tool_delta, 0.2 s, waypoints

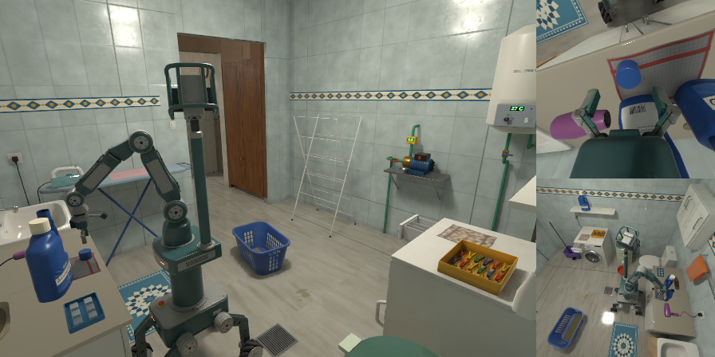R -831 615 1163, 1 100 0, 43 0 -90, 70. Base. Camera 1553, -1 29 96, 100 2 0

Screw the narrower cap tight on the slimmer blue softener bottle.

R500500505500500498500 B500500500
